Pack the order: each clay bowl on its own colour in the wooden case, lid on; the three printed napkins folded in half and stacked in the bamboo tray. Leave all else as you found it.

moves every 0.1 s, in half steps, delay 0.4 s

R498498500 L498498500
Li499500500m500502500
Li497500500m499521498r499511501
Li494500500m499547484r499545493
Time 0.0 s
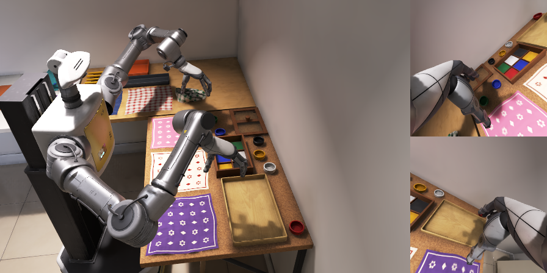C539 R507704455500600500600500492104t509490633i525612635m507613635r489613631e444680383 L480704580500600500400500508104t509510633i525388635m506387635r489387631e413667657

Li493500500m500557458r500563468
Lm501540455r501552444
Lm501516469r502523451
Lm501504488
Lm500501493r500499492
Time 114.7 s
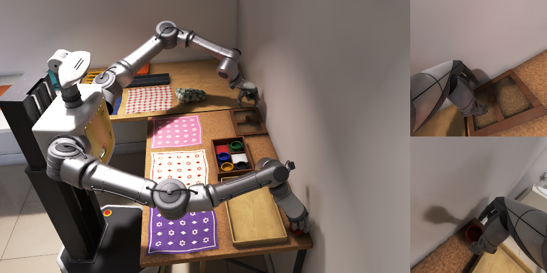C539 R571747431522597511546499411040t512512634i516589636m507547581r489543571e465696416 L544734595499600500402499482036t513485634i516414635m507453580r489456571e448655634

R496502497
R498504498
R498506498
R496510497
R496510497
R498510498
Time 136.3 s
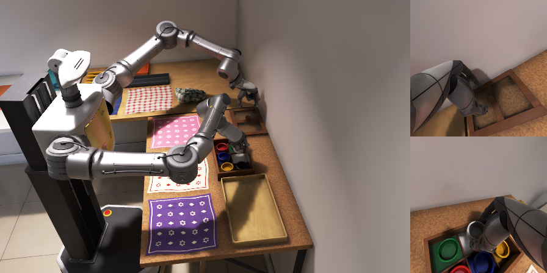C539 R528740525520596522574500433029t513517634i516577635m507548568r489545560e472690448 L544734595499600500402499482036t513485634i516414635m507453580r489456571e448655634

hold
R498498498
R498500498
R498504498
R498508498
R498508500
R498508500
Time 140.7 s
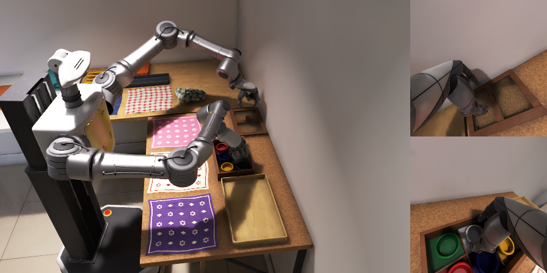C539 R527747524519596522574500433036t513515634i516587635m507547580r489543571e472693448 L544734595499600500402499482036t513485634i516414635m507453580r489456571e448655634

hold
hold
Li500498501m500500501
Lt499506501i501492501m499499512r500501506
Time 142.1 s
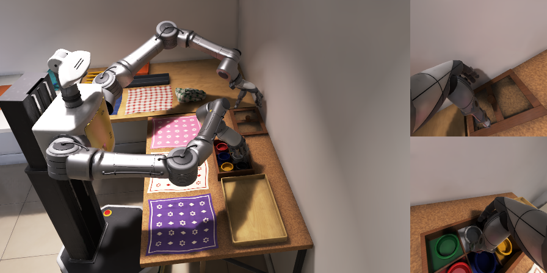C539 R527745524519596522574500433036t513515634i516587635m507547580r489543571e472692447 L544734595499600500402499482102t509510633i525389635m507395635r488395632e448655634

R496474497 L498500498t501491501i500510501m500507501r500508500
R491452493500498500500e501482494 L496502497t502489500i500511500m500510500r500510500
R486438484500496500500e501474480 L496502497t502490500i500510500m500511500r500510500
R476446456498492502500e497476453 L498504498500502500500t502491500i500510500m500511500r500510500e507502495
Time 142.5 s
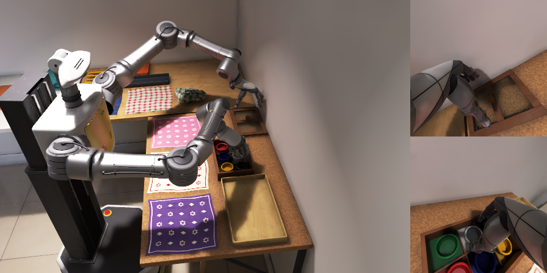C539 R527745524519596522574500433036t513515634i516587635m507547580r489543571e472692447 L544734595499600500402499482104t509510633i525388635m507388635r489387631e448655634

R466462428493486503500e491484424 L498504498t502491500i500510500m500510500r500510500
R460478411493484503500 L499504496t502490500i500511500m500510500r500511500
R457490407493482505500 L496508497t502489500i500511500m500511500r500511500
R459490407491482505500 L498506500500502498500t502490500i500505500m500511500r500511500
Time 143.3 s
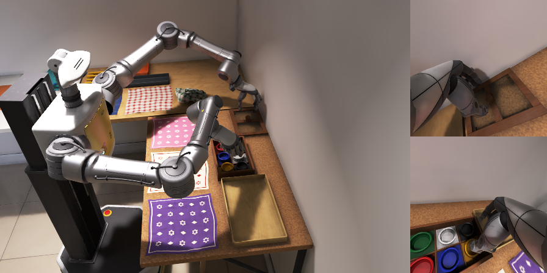C539 R518731506515597520582499443036t513515634i516587635m507547580r489543571e469685426 L544736594499600500401499483056t513486634i525415636m507412635r489412631e449656633

R459492407493482505500e442494413 L496508497t500498500i500500499m500501500
R459490409493482505500e434494411 L496506497i500499500
R459490407491482505500e429492417 L498506498
R459490409491484505500e425488422 L498506498500502498500
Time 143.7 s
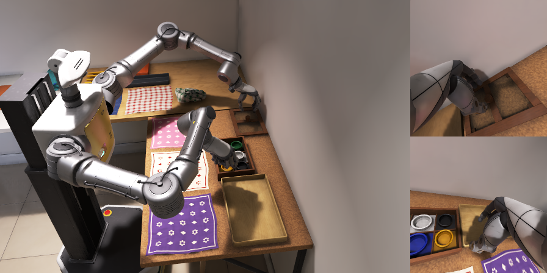C539 R509729486510598515589498455036t513515634i516587635m507547580r489543571e460681405 L545738595500600500401500484045t513481634i525419636m506419635r489419631e449656633

R457492409493484507500e418484427 L498506498
R455494410493484505500e411480432 L498506500
R452498412493484503500 L498506498
R450504414493484503500 L498506498500502500500
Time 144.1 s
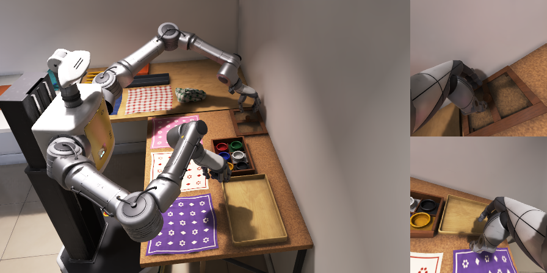C539 R501727466506599510595498468036t513515634i516587635m507547580r489543571e446679385 L545740594500600500401499485043t514479634i525419635m506420635r489419631e450657633

R450506416494484501500 L498506500
R453506424496488501500 L498506500
R459506435496490501500 L498506500
R470504455498492502500
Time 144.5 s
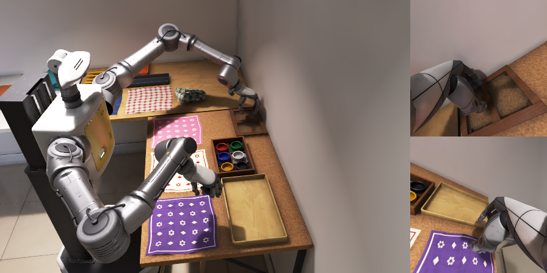C539 R491726446502600505598499480036t513515634i516587635m507547580r489543571e426674370 L545742594500600500401500486043t514479634i525420635m506420635r489419631e450658633

R482502473498496502500
R492500489
R496498497500500500500
R498498500
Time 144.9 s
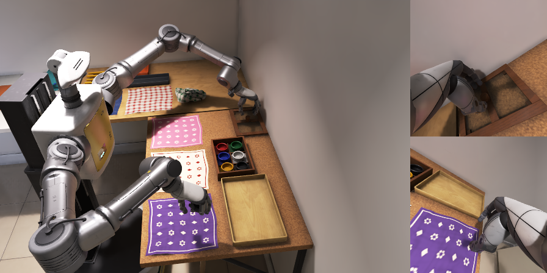C539 R482728429501600501599499490036t513515634i516587635m507547580r489543571e405670360 L545744594500600500401500487043t514479634i525420635m506420635r489419631e451659633

hold
hold
hold
L498500502
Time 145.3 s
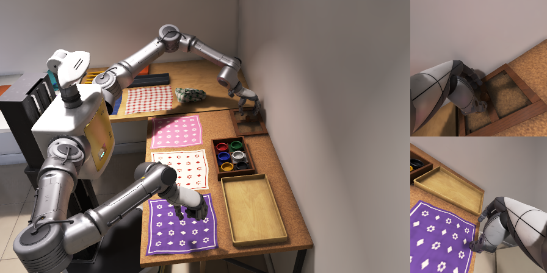C539 R479728426500600500600500492036t513515634i516587635m507547580r489543571e399669359 L545744594500600500401500487043t514479634i525420635m506420635r489419631e451659633

R500500502 L497500504
hold
hold
hold
Lt500499500i500501500r500502500
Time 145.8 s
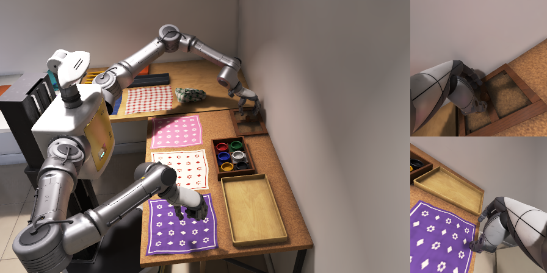C539 R479728426500600500600500492036t513515634i516587635m507547580r489543571e399669359 L545744594500600500401500487043t514479634i525420635m506420635r489419631e451659633

L498500500t500494500i500503500m500502500
L498502500502502500500t500499500i500501500
L498506502t500498500i500502500
L498508502t500502500i500499500
L498510502t500501500i500499500
L498510500i500499500
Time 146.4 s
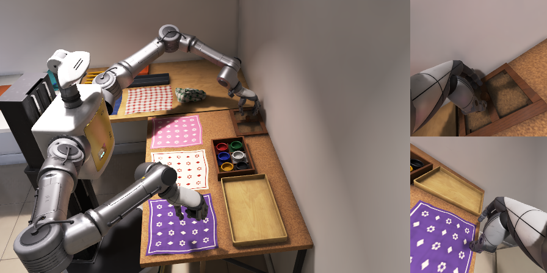C539 R479729426500600500600500492036t513515634i516587635m507547580r489543571e400669359 L545744594500600500401500487038t514476634i525421635m506421635r489420631e451660633

L498510500
L496508501i500501500
L496508501
L498510502
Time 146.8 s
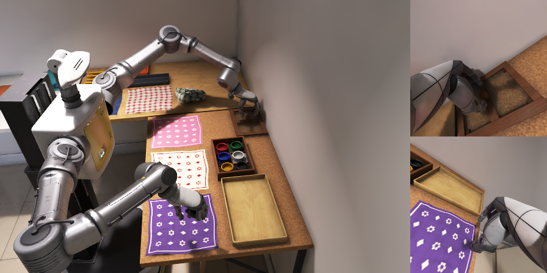C539 R479729426500600500600500492036t513515634i516587635m507547580r489543571e400669359 L545747595500600501401500488039t514477634i525421635m506422635r489420631e451660633

L498508502
L498504502
L498500500
hold
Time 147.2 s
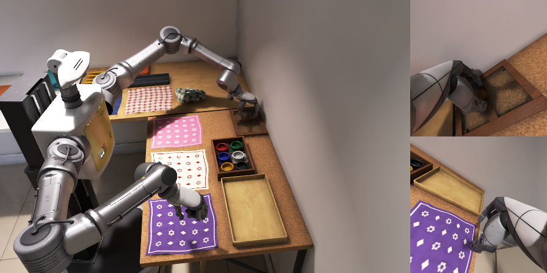C539 R479729426500600500600500492036t513515634i516587635m507547580r489543571e400669359 L544749595500600501401500488039t514477634i525422635m506422635r489420631e451661633

L498498500
hold
hold
Lt501497500i500503500m500504500r500504500
Lt501495500i500505500m500505500r500505500
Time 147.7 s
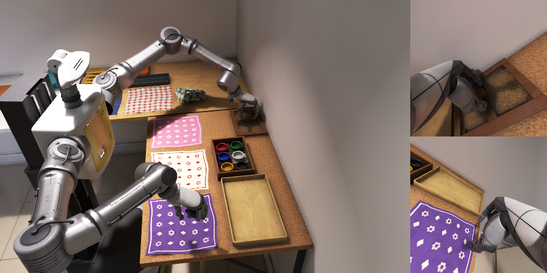C539 R479729426500600500600500492036t513515634i516587635m507547580r489543571e400669359 L545750595500600501401500488039t514477634i525422635m506422635r489420631e452662633

Li500505500m500505500r500505500
Lt501496500i500505500m500505500r500505500
Lt501496500i500505500m500505500r500505500
Li500505500m500505500r500505500
Lt501496500i500505500m500505500r500505500
Lt501496500i500505500m500505500r500505500
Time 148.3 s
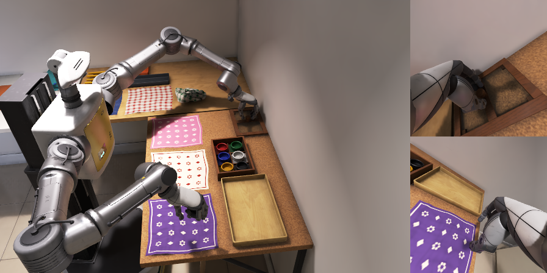C539 R479729426500600500600500492036t513515634i516587635m507547580r489543571e400669359 L544750595500600501401500488029t515473634i525427635m506427635r489426631e452662633

Li500505500m500505500r500505500
Li500502499m500501499r500506500
Lt501492498i499505498m500502498
Lt501485495i499507497m500503498
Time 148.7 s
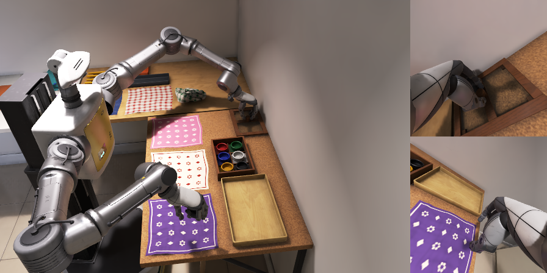C539 R479729426500600500600500492036t513515634i516587635m507547580r489543571e400669359 L545750595500600501401500488019t515468634i525433636m506433636r489432631e452662633

Lt501484495i499508497m500504498
Lt501485495i499509497m500505498r500501500
Lt501486496
Lt501486496
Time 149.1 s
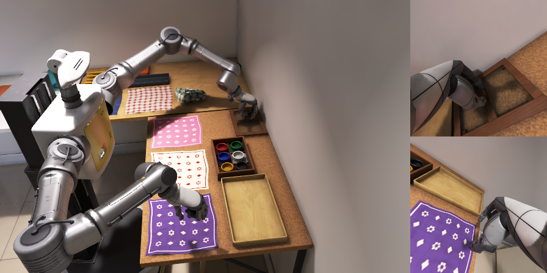C539 R479729426500600500600500492036t513515634i516587635m507547580r489543571e400669359 L544750595500600501401500488016t516467634i525434635m506434635r489439632e452662633

Lt501486496
L498496500t501486496
L498492500t501486496
L496482499t501486496
L494472499t501486496
L492462499t501486496
L492454499t501486496
L491446493t501486496
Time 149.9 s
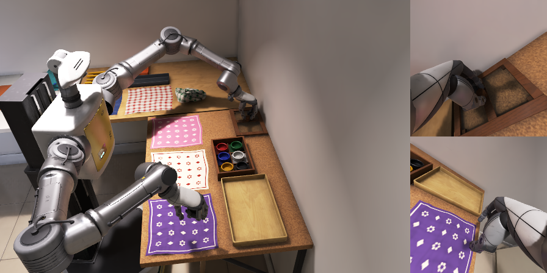C539 R480729426500600500600500492036t513515634i516587635m507547580r489543571e400669359 L544750595500600501401500488016t516466634i526434635m507434635r489440631e452662633

L490442488t501486496e492476499
L485452476t501486496e497476493
L480470459t501486496e504478486
L480484446t501486496i498510497
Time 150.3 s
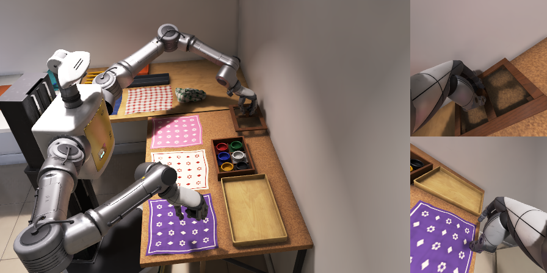C539 R479729426500600500600500492036t513515634i516587635m507547580r489543571e400669359 L543741595500600501401500488016t516466634i526434635m507434635r489440631e449659634

L480492442t501486496
L478496444t501486496
L478498444t501486496
L478498444t501486496
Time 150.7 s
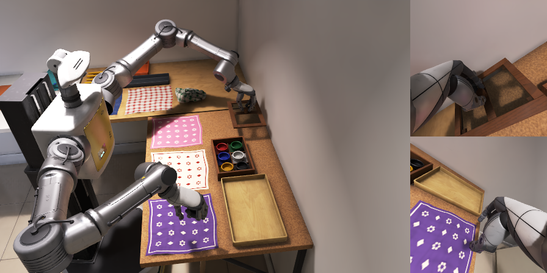C539 R479729426500600500600500492036t513515634i516587635m507547580r489543571e400669359 L540733588500600500401500488016t516466634i526434635m507434635r489440631e448654633

L478498442t501486496
L478496442t501486496
L478496442t501486496
L478496444t501486496m500505499
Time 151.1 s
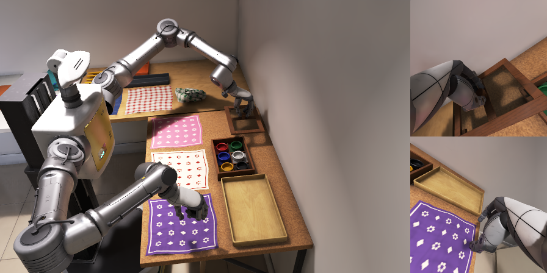C539 R479729426500600500600500492036t513515634i516587635m507547580r489543571e400669359 L536733576500600501401500488016t516466634i525434635m507434635r489440631e451651629

L478498444t501486496e522486463
L478498444t501486496e524488459
L478496442t501486496
L480496444t501486496
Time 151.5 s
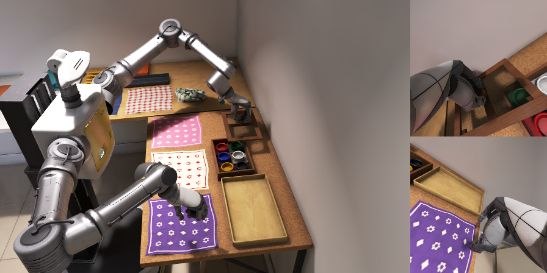C539 R479729426500600500600500492036t513515634i516587635m507547580r489543571e400669359 L532733563500600501401500488016t516466634i525434635m507434635r489440631e455650624

L478498444t501486496
L478498444t501486496
L478496444t501486496
L478496444500498500500t501486496
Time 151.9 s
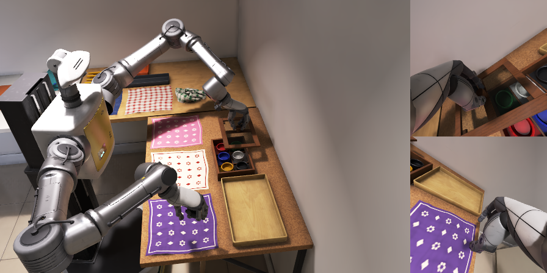C539 R479729426500600500600500492036t513515634i516587635m507547580r489543571e400668359 L528733550500600501401500488016t516466634i525434635m507435636r489440631e459647616

L478498444t501486496
L480498446t501486496
L481498451t501486496e515496456
L483502461t501486496e511498463
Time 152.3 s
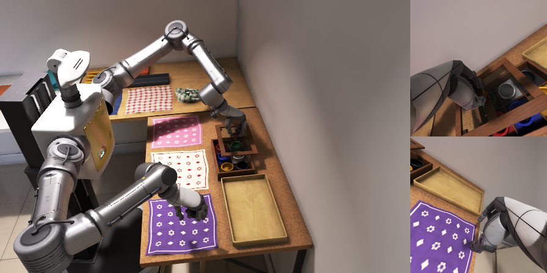C539 R479729426500600500600500492036t513515634i516587635m507547580r489543571e400668359 L524733538500600501401500487016t516466634i525434635m507435636r489440631e464646608

L489512478t501486496m500505498e512506475
L495514491t501486496
L498512500t501486496
L498508502t501486496
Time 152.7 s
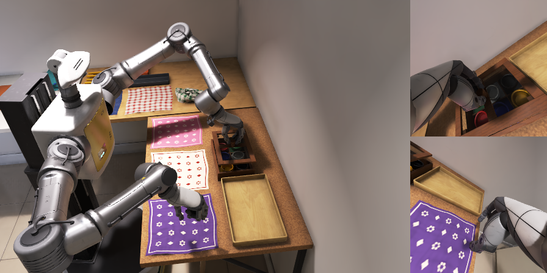C539 R479729426500600500600500492036t513515634i516587635m507547580r489543571e400669359 L520733526500600501401500487016t516466634i525434635m507435636r489440631e468645598

Lt501486496
Lt501486496
Lt501486496
Lt501486496
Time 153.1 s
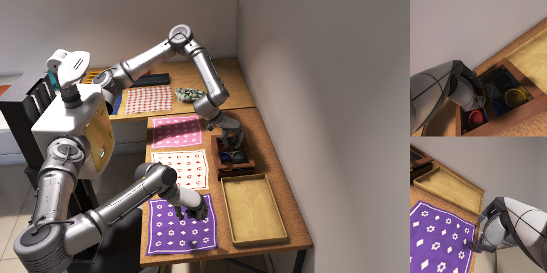C539 R480729426500600500600500492036t513515634i516587635m507547580r489543571e400669359 L519737524500600501401500487016t516466634i525434635m507435636r489440631e469646595

Lt501486496
Lt501486496
L499496504t501486496
Lt501486496
L497498504t501486496
Lt501486496
Lt501486496
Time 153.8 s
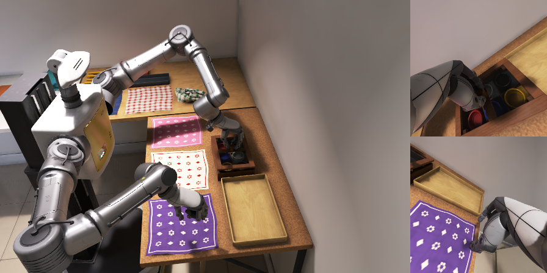C539 R479729425500600500600500492036t513515634i516587635m507547580r489543571e400669359 L519737524500600501401500487016t516466634i525434635m507435636r489440631e470646594

Lt501486496
Lt501486496
L500498502t501486496
L499500504t501486496
L499502504t501486496
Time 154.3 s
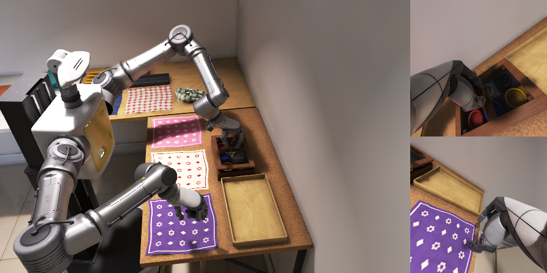C539 R479729425500600500600500492036t513515634i516587635m507547580r489543571e400669359 L519737524500600501401500487016t516466634i525434635m507435636r489440631e470646595

L499504504t501486496
L500504502t501486496
L498502502t501486496m499506497
L498502502t501486496
L498502502t501486496
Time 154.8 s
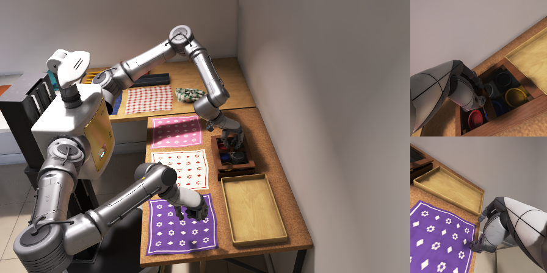C539 R479729425500600500600500492036t513515634i516587635m507547580r489543571e400669359 L520738525500600501401500487016t516466634i525434635m507435636r489440631e470647595

L498502502t501486496m500505498
L498502502t501486496
L498504502t501486496
L498504502t501486496
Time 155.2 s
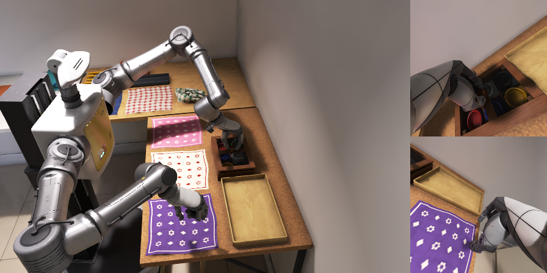C539 R479729425500600500600500492036t513515634i516587635m507547580r489543571e400669359 L520739525500600501401500487015t516467634i525434635m506435635r489440631e470648595

L498502502t501486496
L498502502t501485495
L500504502t501485495
L500506502t501485495
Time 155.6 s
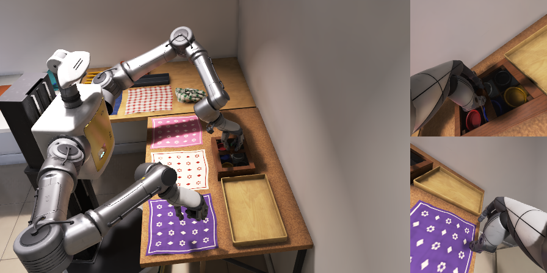C539 R479729425500600500600500492036t513515634i516587635m507547580r489543571e400669359 L520740525500600501401500487015t516467634i525434635m506435635r489440631e470648595

L498498502t501485496m500504499
Lt501485496i498508497
Lt501485496
Lt501485495
